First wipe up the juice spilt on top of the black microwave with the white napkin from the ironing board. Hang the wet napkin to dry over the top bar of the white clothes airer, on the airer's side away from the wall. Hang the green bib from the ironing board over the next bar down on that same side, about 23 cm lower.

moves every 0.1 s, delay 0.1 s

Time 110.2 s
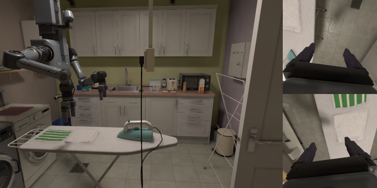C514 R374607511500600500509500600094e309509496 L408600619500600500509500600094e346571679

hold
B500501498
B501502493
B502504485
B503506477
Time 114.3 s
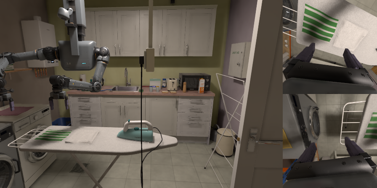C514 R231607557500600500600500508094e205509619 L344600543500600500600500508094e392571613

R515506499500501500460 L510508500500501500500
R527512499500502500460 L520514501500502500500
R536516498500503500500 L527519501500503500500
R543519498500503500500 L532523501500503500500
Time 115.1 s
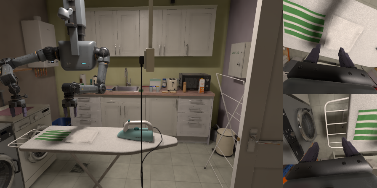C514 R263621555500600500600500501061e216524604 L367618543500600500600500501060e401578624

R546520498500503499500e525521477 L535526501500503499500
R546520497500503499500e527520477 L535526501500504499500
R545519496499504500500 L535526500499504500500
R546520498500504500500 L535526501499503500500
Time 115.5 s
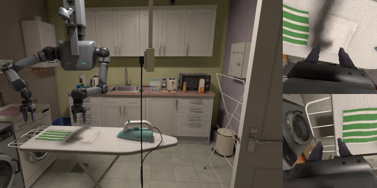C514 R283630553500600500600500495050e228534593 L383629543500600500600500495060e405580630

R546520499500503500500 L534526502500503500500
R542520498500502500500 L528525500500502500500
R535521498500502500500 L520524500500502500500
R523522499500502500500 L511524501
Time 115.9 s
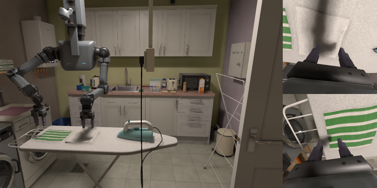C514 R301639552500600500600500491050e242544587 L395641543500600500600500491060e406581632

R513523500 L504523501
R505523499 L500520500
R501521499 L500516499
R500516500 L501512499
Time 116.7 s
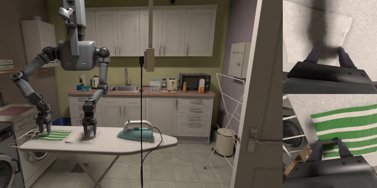C514 R305652552500600500600500490050e248549586 L396652543500600500600500491060e404580631

R500500500
R500501500
R500503500 L500502499
R501504499 L500505499
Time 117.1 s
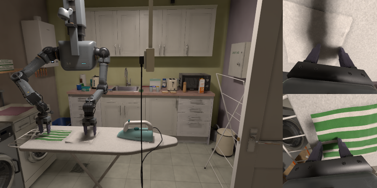C514 R305653552500600500600500490050e249549586 L396653543500600500600500491060e404580631

R501505499 L500505499
R501506500 L499505499
R500506500 L499505499
R500505500 L500506500
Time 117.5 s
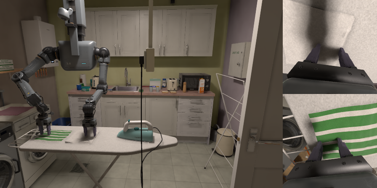C514 R305655552500600500600500490050e250550587 L396655543500600500600500491060e404580630

R500505500 L500506500
R500506500 L500505500
R500506500 L500505500
R500506500 L500507501
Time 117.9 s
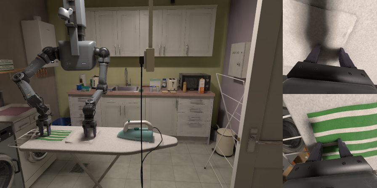C514 R305657552500600500600500490050e251551587 L396657543500600500600500491060e404580630

R500500500 L500500500
hold
hold
hold
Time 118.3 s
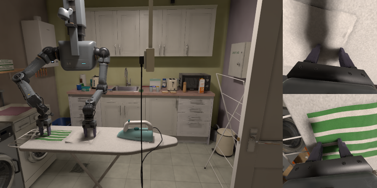C514 R305657552500600500600500490050e251551587 L396656543500600500600500491060e404580630

hold
hold
R500501500 L500501501
R500502500 L500502501
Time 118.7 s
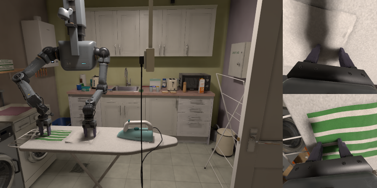C514 R305657552500600500600500490050e251551587 L396657543500600500600500491060e404580630

R500503500 L500503500
hold
L500503501
hold
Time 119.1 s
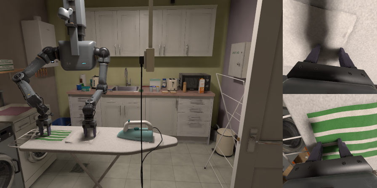C514 R305657552500600500600500490050e251551587 L396657543500600500600500491060e404580630

hold
R500502501499500500494 L500503501500500500494
L500503502
R500502502
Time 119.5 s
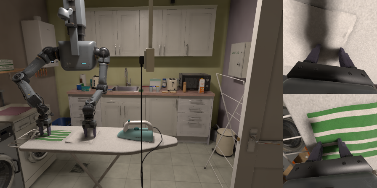C514 R305657552500600500600500490048e250551587 L396657543500600500600500491059e404580630

hold
R500502502501500500494 L501503502500500500494
R500503502
R500503501500500499494 L500503502500500500494
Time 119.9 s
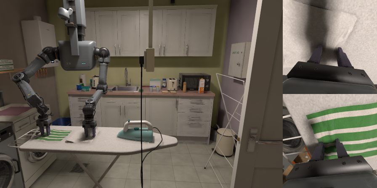C514 R305657552500600500600500490038e251551587 L396657543500600500600500491048e404580630

hold
R500503502500500500494 L500503502501500500494
hold
R501502502500500500494 L500504502500500500494
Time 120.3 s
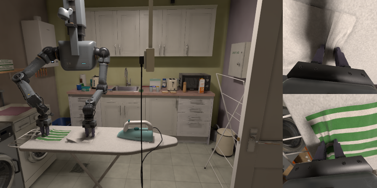C514 R305657552500600500600500490027e250551587 L396657543500600500600500491037e404580630

hold
R500502502500500499494 L500503502500500500494
R500503502
R500503502500500500495 L500504502501500500494
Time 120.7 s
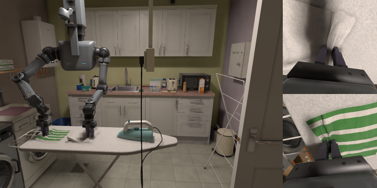C514 R305657552500600499600500490015e250551587 L396657543500600499600500491026e404580631

hold
R501503502501500500497 L500503502500500500494
hold
R501503502500500500497 L500504502500500500495
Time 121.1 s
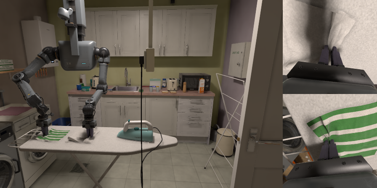C514 R305657552500600500599500490006e250551587 L396657542500600500600500491014e404580630

hold
L500503503501500500497
R497505504501500500500
L501504502500500500500
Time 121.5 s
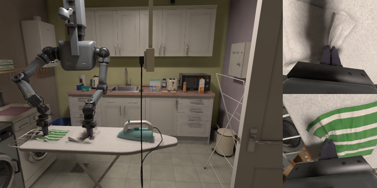C514 R306656551501600499599499490002e250551587 L396657542500600500600500491008e404580630

hold
L501504503500500500497
hold
R498503504501500501500 L501502502
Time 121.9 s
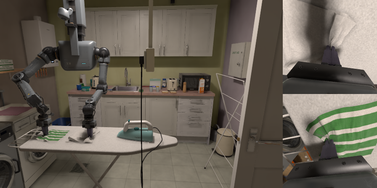C514 R306656551501600499599499490002e250551587 L396657542500600500600500491004e404580630

R499496502499500501500 L500497501499500500500
R502485497496500500500 L499489499497500500497
R508469490492500499500 L497477495494500499500
R510459485489499499500 L496468490491500499500
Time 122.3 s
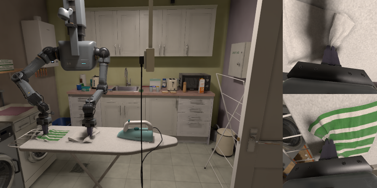C514 R307649550501600492600498490002e247549587 L395651542500600495600499491003e405581633

R510457485489497501500 L496463489490501498504
R508461487489495503500e496485491 L497462490490502497500
R506467487490492505500 L499463489491504496500
R501473488492489507500 L503466490492506495500
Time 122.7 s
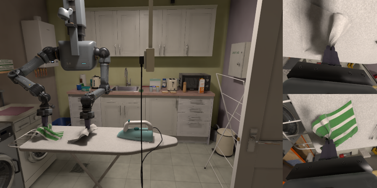C514 R310632543498597476600502498002e244543584 L394635537504598480599493488003e410582637

R500476489493487509500 L506469490493508493500
R500478490493486510500 L508472490495510491500
R500478490493486510500 L508473490495510491500
R500478489494486510500e507488488 L508473490495510491500
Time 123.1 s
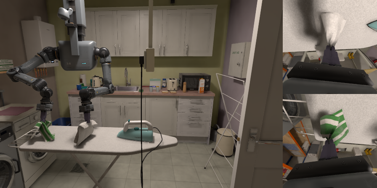C514 R310621539491593464597517518002e246539580 L397621532512594469595480476003e421580634

R500477489494486510500e509479483 L508473491495511491500
R500477489493487510500e509472480 L508472490495511491500
R500477489493487510500e510470481 L507472491495510491500
R501477490493486510500e512470483 L508472491494510490500
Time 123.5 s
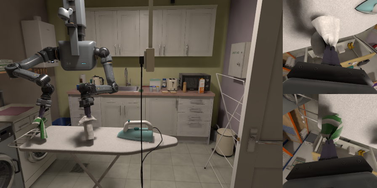C514 R310611534486587452587534535002e250528572 L400609528519589459586464463003e431577629

R501477490493486510500e511468484 L508473490494511490500
R501477490493486510500e510469486 L508473490495511491500
R500477489493487510500e507477490 L507471490495510491500
R500477489493487510500e505485495 L507471491495510491500
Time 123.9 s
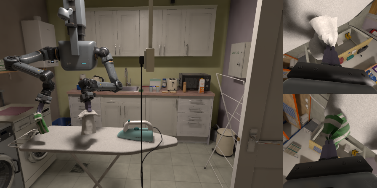C514 R310600529484578440572551548002e254515567 L403596524524582448573449454003e441572625

R501477490494487509500e500485497 L507472491495511490500
R501476489494486509500 L506472490494511490500
R501477489493486510500 L507472490494510491500
R502477490492486510500 L507472491495510491500
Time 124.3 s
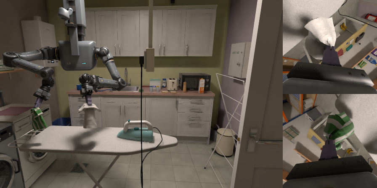C514 R311590524487570430552565555002e253509566 L406584520526573437556435449003e449566622

R502476490493486510500 L507471491495511491500
R502476490493487510500 L507471490494511490500
R502477490493487509500e491481503 L506472490494510490500
R503477490493486509500e487476505 L507471491495510491500
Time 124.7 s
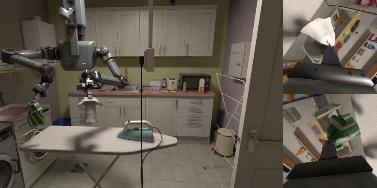C514 R312579520493560421529577556002e250502567 L409571516525563427537424447004e455562620

R501476490493486510500 L505471491495511491500
R502477491493486510500 L504473491495510491500
R503478491493487509500 L506474491495509491500
R502480492494488508500 L505478493495508493500
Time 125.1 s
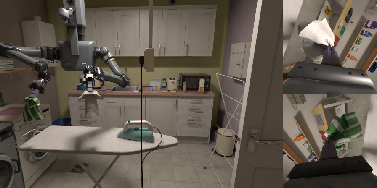C514 R312569516502551414506586551002e244490570 L412558512521554419518416449004e457559619

R502485495496491506500 L503485496497506495500
R502491497498495503500e495488506 L502491497498503497500
R501496499499497501500e495496503 L501496499499501499500
hold
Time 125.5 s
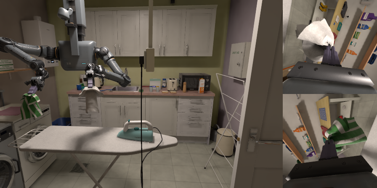C514 R313564514507548413496588548002e242483573 L413554510519550416511413451004e458559620

hold
hold
hold
B499501501
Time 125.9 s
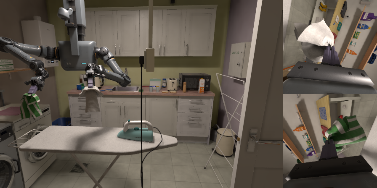C514 R313564514507548413496588548002e242483573 L413554510519550416511414451004e458559620

B497508506
R500500500 B492519514
R502500500500500500500 B487531523
R502501501 L502500501 B483541531
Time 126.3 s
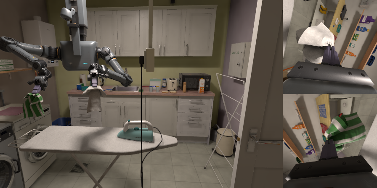C514 R326564516511548413494588548002e252483573 L426554517522550416513414452004e467559628

B479549537
B477554541
B475556543
B475556543
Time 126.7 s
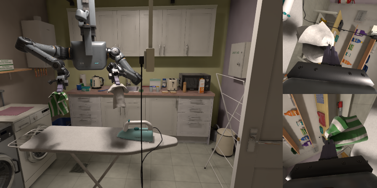C514 R366564527521548415488588546002e286483574 L465554540532550420519414454004e491559656

B476554541
B479549538
B482542532
B486533525
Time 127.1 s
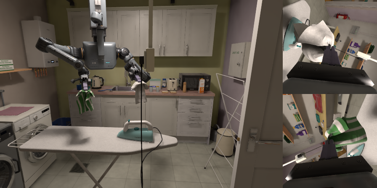C514 R402564543531548418483588545002e317483579 L499554567542550424524414456004e512559685

B491522517
B496510508
B499506505
B500513511
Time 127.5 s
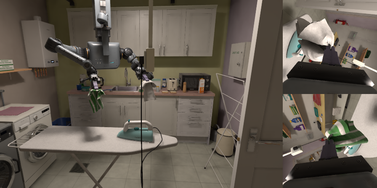C514 R412564548534548419481588544002e327483581 L508554575544550426526414457004e517559694

B499526522
B498539533
B497549542
B496556547
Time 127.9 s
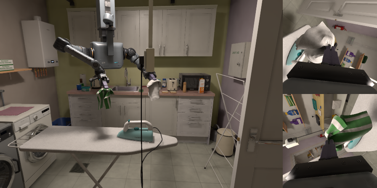C514 R440564556542548423477588542002e352483582 L533554593551550430530414460004e531559712

B495561551
B495562553
B495560552
B496557548
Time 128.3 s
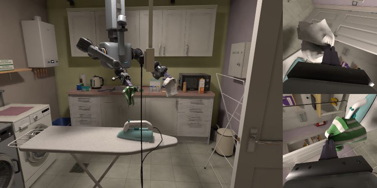C514 R486564578553548430471588538002e394483589 L572554629562550439536414465004e550559746

B497550543
B497541536
B498531526
B499519516
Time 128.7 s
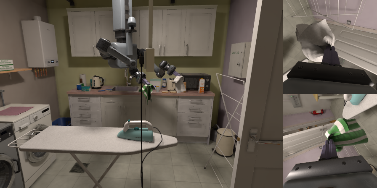C514 R516565598561548437467588534002e423483598 L595554658568550447540414469004e561559772

B500508507
B503507508
B507516517
B511529530
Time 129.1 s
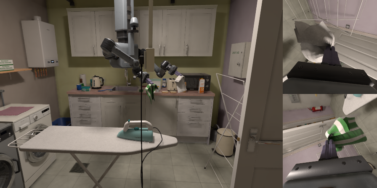C514 R524564602563548439465588533002e433483600 L601554666570550449541414471004e564559778

B515541540
B517550548
B519555554
B520558558
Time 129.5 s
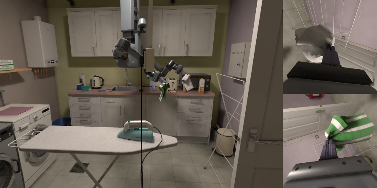C514 R562564625571548449461588528002e471483609 L630554698576550460545414477003e576559804

B520559558
B519557556
B517551551
B515543543
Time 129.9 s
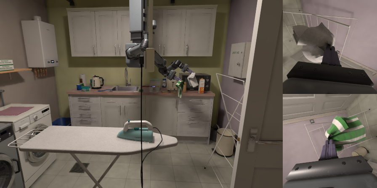C514 R603564658579548462457588521002e516483626 L657554742582550473548413485003e585559836

B512534534
B509524524
B504512512
B503505506
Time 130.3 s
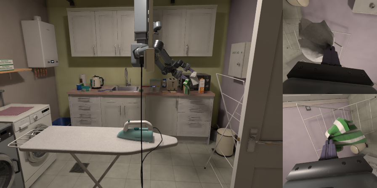C514 R619564676582548468455588517002e535483637 L666554764584550480549413488003e587559852

B509507512
B518517525
B527527538
B534535548
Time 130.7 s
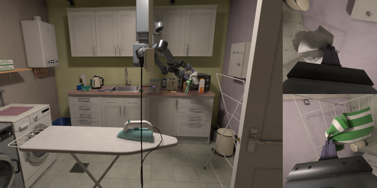C514 R634564687584548474454588514002e553483643 L675554778585550486550414492003e590559862

B539540555
B542544560
B543545562
B541544560
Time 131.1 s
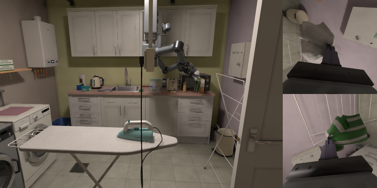C514 R670564724587548489452588505002e598483666 L694554821587550502550413501003e595559887

B539541556
B534536550
B528529541
B517522530
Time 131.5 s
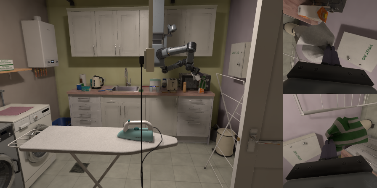C514 R695564761588548503452588498002e633483692 L704554861585550515549413509003e596559910

B506513518
hold
hold
hold
